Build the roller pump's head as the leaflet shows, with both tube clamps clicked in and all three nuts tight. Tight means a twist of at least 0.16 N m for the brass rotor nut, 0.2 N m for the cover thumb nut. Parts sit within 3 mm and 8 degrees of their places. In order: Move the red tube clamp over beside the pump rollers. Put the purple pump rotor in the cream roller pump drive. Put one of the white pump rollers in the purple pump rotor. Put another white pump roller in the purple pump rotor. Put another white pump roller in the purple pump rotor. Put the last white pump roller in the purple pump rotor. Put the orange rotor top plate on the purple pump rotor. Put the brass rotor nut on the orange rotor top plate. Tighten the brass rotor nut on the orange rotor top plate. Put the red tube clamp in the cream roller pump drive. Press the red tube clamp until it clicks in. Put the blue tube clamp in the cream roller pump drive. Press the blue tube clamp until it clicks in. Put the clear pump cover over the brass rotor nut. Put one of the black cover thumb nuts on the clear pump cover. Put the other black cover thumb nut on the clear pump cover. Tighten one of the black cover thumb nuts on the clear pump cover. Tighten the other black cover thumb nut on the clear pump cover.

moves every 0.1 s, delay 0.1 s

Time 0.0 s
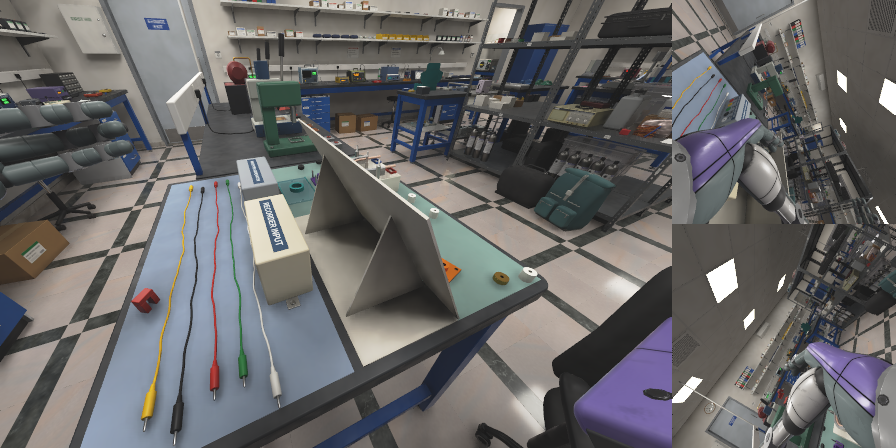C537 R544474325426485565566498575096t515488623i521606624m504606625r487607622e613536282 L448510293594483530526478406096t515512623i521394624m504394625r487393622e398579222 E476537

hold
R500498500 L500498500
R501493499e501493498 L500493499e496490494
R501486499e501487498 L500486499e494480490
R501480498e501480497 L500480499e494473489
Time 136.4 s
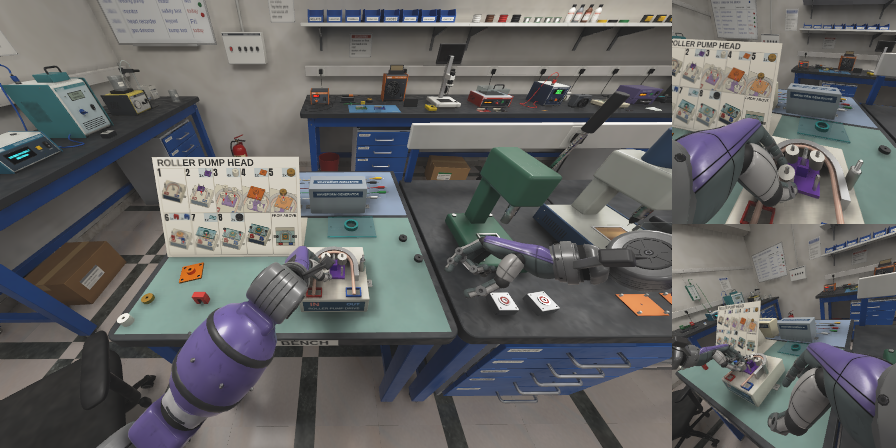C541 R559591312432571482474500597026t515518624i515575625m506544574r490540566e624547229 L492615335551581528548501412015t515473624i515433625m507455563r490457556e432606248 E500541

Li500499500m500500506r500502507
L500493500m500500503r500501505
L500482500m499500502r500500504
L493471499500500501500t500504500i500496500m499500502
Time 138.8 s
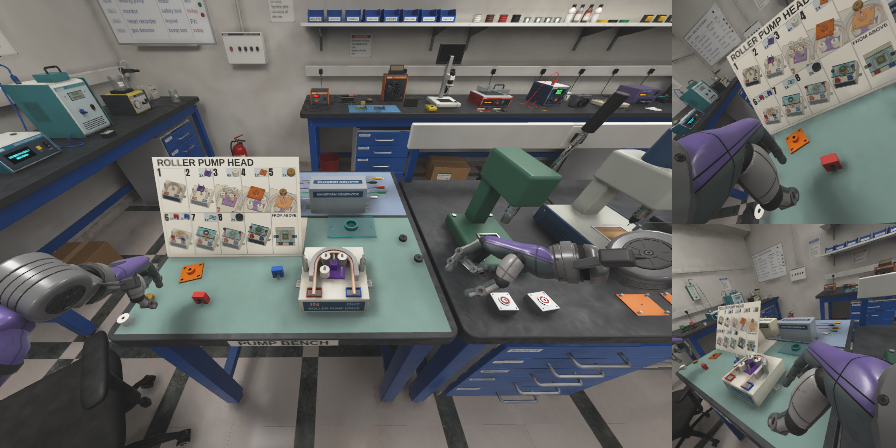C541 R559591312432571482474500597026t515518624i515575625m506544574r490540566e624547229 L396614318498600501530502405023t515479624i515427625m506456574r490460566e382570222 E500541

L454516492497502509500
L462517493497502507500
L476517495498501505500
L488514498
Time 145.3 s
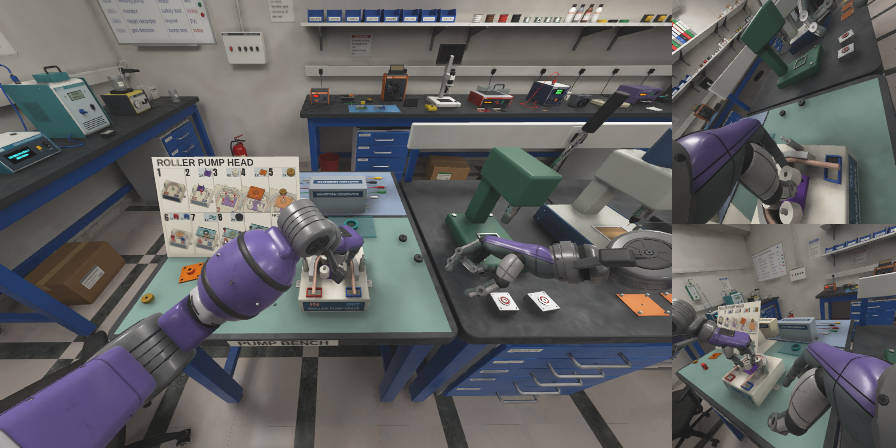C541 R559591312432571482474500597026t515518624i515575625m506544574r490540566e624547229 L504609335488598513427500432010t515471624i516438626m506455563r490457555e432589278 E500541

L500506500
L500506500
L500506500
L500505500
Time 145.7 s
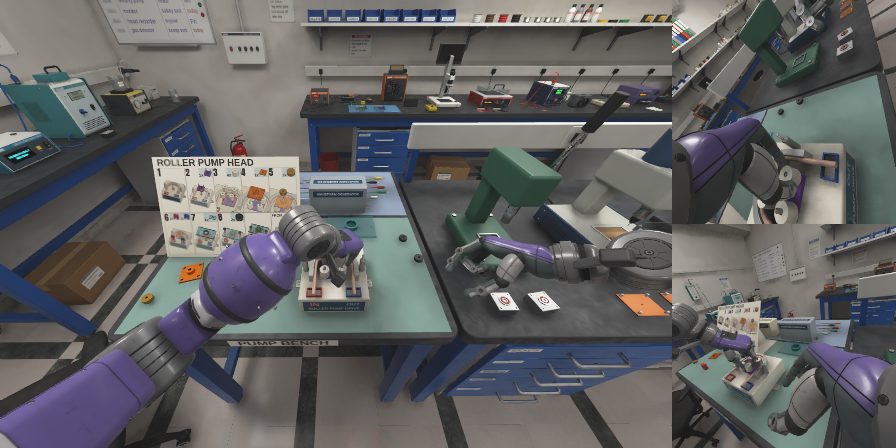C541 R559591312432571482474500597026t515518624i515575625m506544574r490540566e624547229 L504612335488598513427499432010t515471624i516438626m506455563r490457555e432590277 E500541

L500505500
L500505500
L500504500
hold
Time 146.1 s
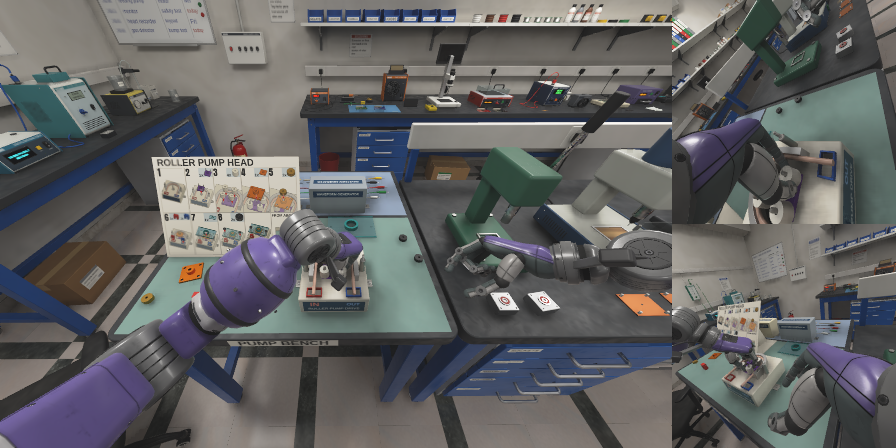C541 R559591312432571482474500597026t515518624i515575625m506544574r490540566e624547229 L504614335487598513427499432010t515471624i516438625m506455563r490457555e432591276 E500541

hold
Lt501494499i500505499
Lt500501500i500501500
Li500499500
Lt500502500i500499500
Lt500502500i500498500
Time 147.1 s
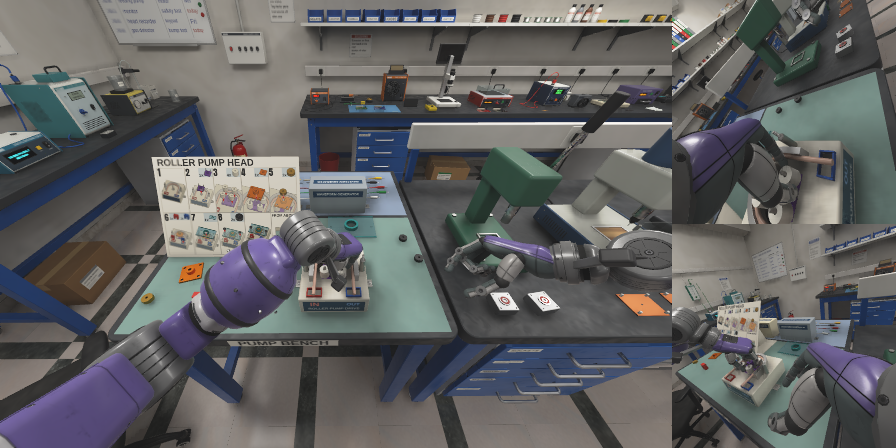C541 R559591312432571482474500597026t515518624i515575625m506544574r490540566e624547229 L504614335487598513427499432017t515476625i516433626m506455563r490457556e432591276 E500541

Lr500503507
L500493500m500500506r500501506
L500481500i499500500m500500505r500500505
L496468500m500501504
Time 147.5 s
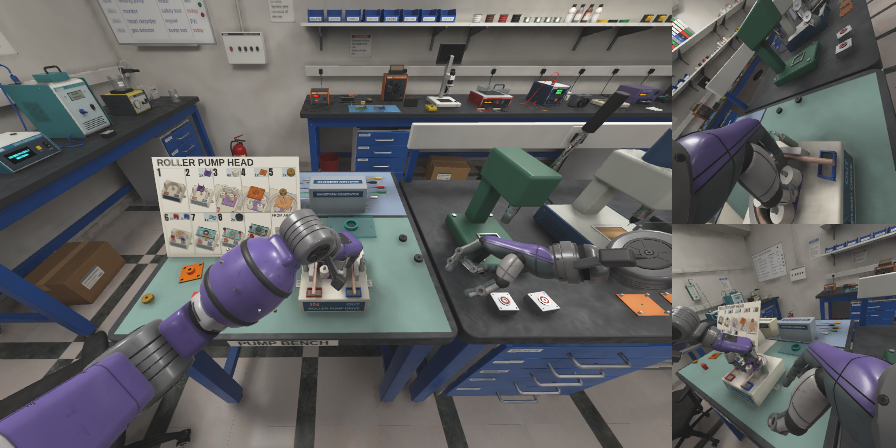C541 R559591312432571482474500597026t515518624i515575625m506544574r490540566e624547229 L504610335488598513427500432017t515476625i516431626m507456571r490460564e432590277 E500541

L488460501m500500502
L481462502500497498500t500503500i500497500m500500502
L478475502501491494500
L475490502501486491500
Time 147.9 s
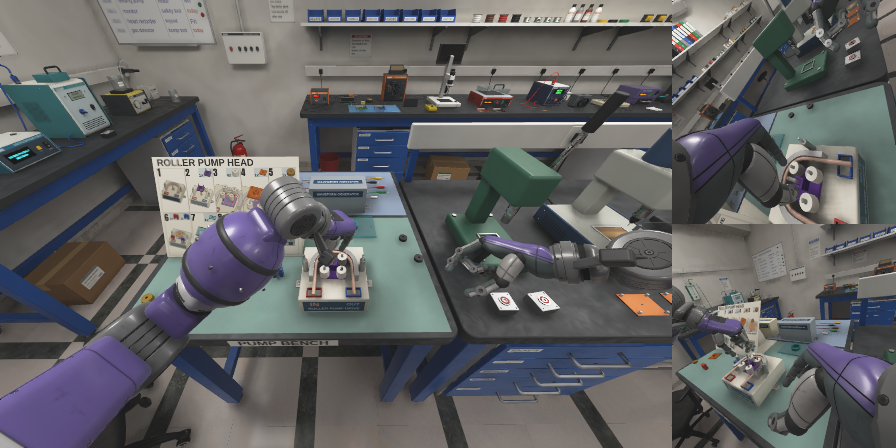C541 R559591312432571482474500597026t515518624i515575625m506544574r490540566e624547229 L498597336489599513429502430019t515477625i515430626m507457573r490460566e430586281 E500541

L472498502501484490500
L469503502501484490500
L465507503502484490500
L464510503502484490500
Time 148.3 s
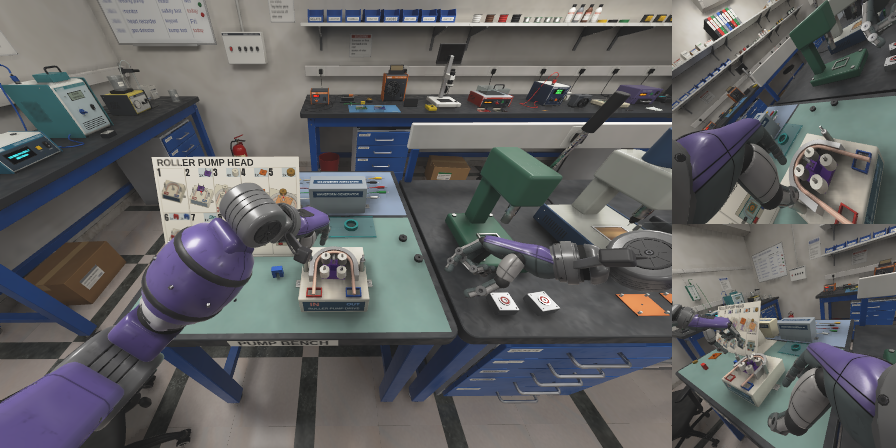C541 R559591312432571482474500597026t515518624i515575625m506544574r490540566e624547229 L487597337501599513447512416021t515479625i515428626m507456574r490460566e422589273 E500541

L463511503502484490500
L463511503501484489500
L463510503501484489500
L463510503502484490500
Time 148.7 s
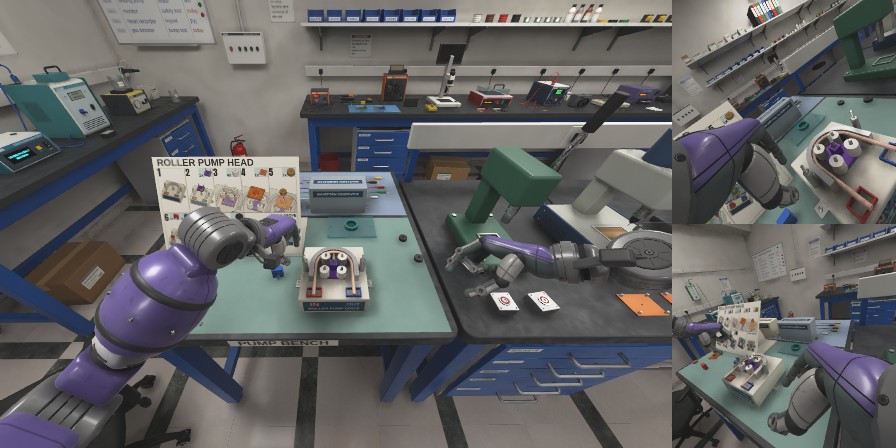C541 R559591312432571482474500597026t515518624i515575625m506544574r490540566e624547229 L472601338513598517471520406021t515479625i515428626m507456574r490460566e413593261 E500541

L464510502502485490500
L464510502501485490500
L463511503501484490500
L463511503502484490500
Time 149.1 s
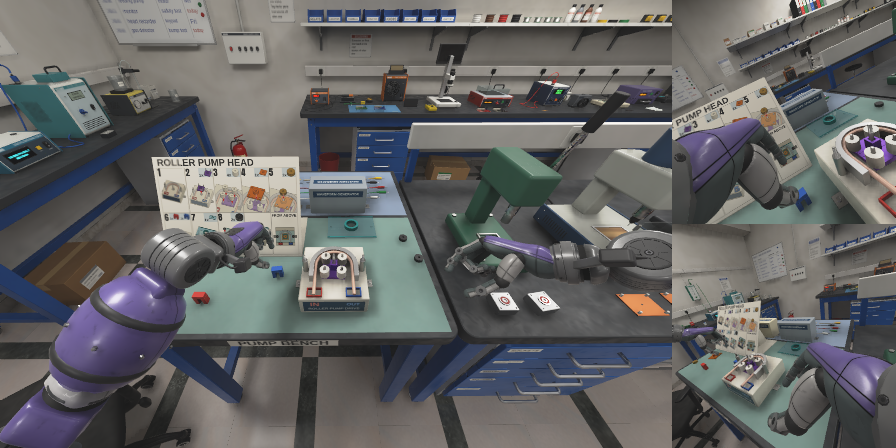C541 R559591312432571482474500597026t515518624i515575625m506544574r490540566e624547229 L457605339523595523496524403021t515479625i515428626m507456574r490460566e408595248 E500541

L464510502502484490500e497503475
L464510502501484490500
L464511503501484490500
L464512503502484490500
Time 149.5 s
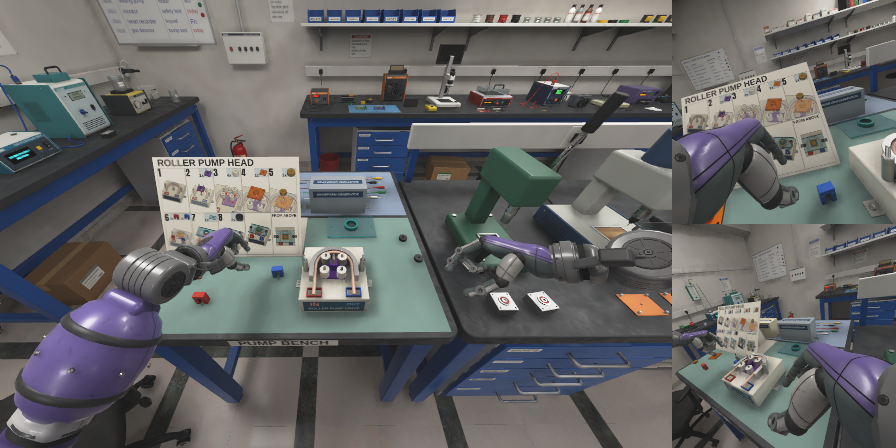C541 R559591313432571482474500597026t515518624i515575625m506544574r490540566e624547229 L442609341531590531522525406021t515479625i515428626m507456574r490460566e406597238 E500541

L464511502502484490500
L465510502502484490500
L464511502501484490500
L464511502501484490500
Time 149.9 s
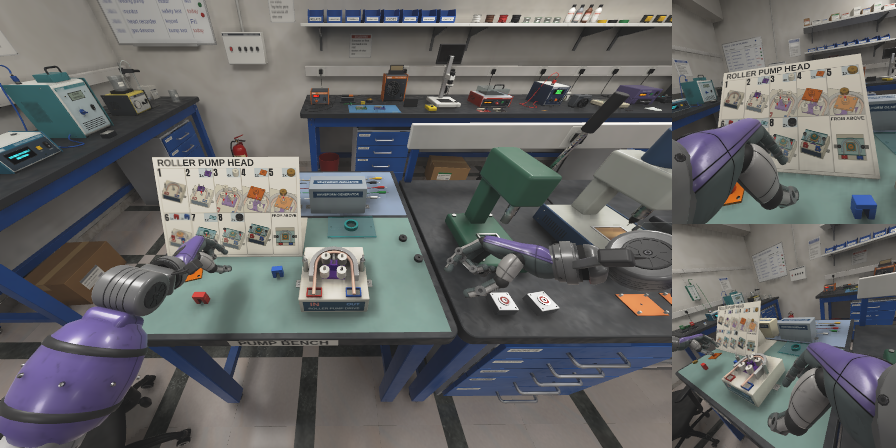C541 R559591313432571482474500597026t515518624i515575625m506544574r490540566e624547229 L427613342536584541546522414021t515479625i515428626m507456574r490460566e409600231 E500541

L465510503502484490500
L465511502502484490500
L465511502501484490500
L465510502501484490500
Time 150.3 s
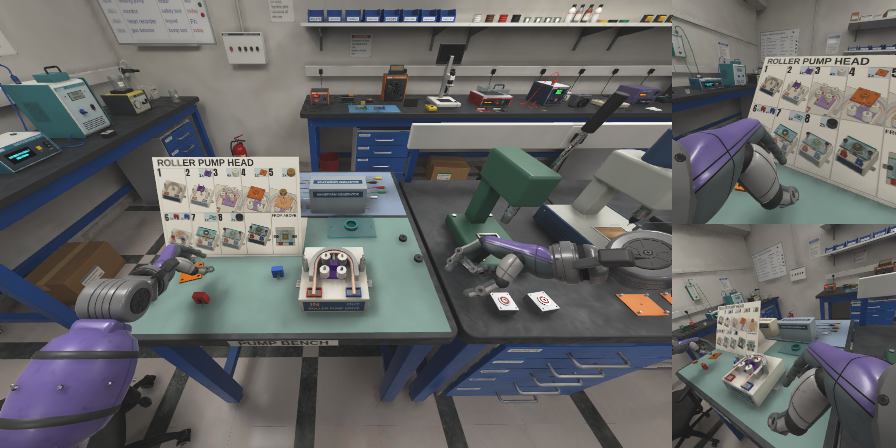C541 R559591312432571482474500597026t515518624i515575625m506544574r490540566e624547229 L410618344538577552569514429021t515479625i515428626m507456574r490460566e414603228 E500541

L465510503502484490500
L466510502502484490500
L467510502501485490500
L475511502501488493500
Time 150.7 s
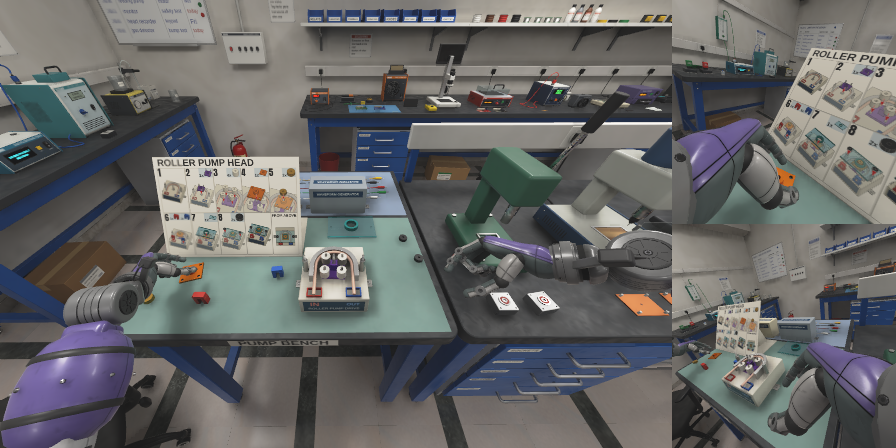C541 R559591312432571482474500597026t515518624i515575625m506544574r490540566e624547229 L398621345536571561583505445021t515479625i515428626m507456574r490460566e418604230 E500541

L484514501501492496500
L493512500500496498500
L497506500
hold
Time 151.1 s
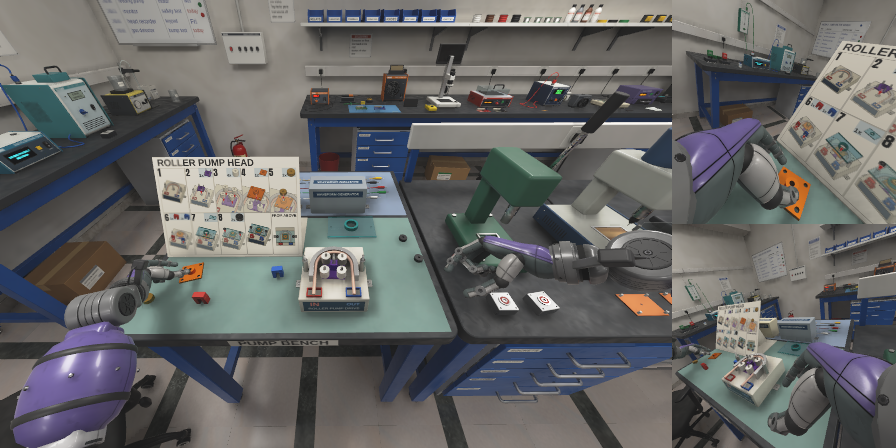C541 R559591312432571482474500597026t515518624i515575625m506544574r490540566e624547229 L392626346534568565588500453021t515479625i515428626m507456574r490460566e420605232 E500541

hold
hold
L504507506
L507514511t500496500i500505500
L506517510t500494500i500507500
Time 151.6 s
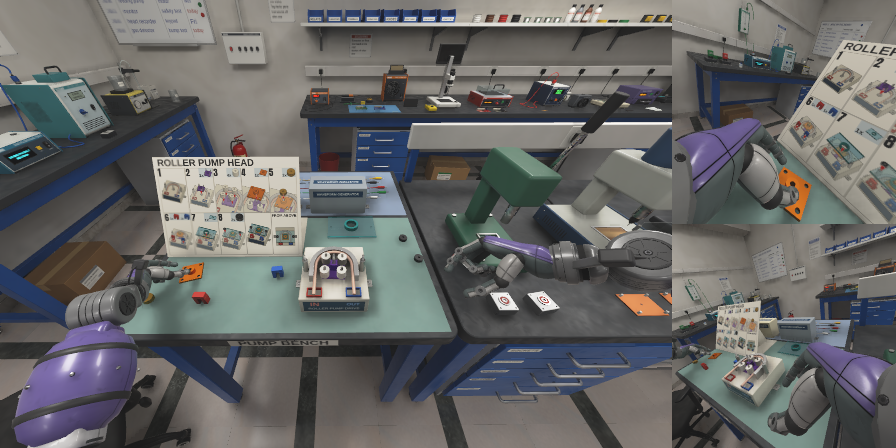C541 R559591313432571482474500597026t515518624i515575625m506544574r490540566e624547229 L392627347534568565588500453021t515479625i515428626m507456574r490460566e421606233 E500541

L503514506t500494500i500507500
L501509502t500495500i500507500
Lt500495500i500507500
L500500500t500495500i501507500
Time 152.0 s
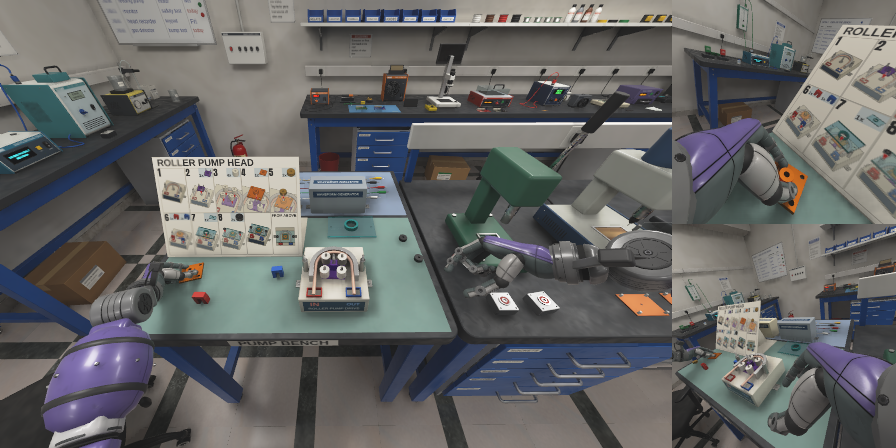C541 R559591312432571482474500597026t515518624i515575625m506544574r490540566e624547229 L394633350534568564588500453012t515473625i515436626m507456574r490460566e423606236 E500541

Lt500499500i501504499
Lt500495498i501508497m500500499r500500499
Lt501490497i502512496m500500497r500500497
Lt501487496i502512496
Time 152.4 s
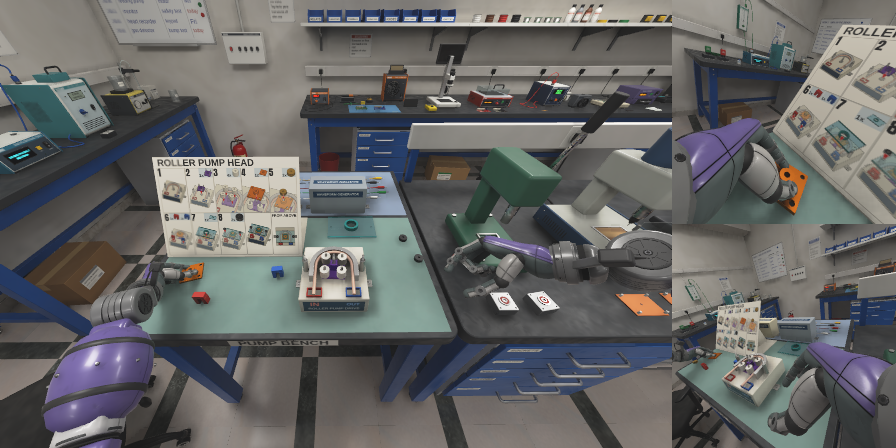C541 R559591312432571482474500597026t515518624i515575625m506544574r490540566e624547229 L394633349534568564588500453009t515472625i515439626m507456574r490460565e423606236 E500541

Lm500500497r500500497
Lt501487496i502512496m500500497r500500497
L500498500t501488497m500500497
L501488500m500500497r500500497
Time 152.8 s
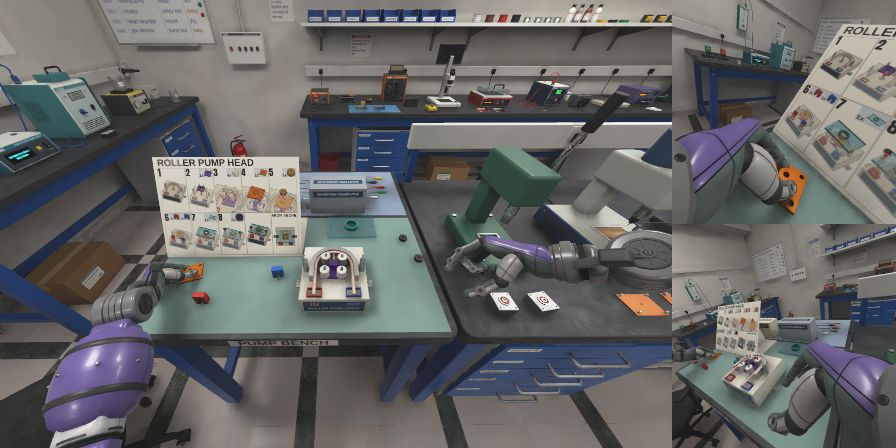C541 R559591312432571482474500597026t515518624i515575625m506544574r490540566e624547229 L394633349534568564588500453007t515470624i516440626m507456570r490460562e423606236 E500541

L505477499500501500500m500500497r500499497
L519471498500502500500i500503499m500500497e500500497
L525475498500503500500t499503502i499496503m499500507r500500507
L516488499t499502502
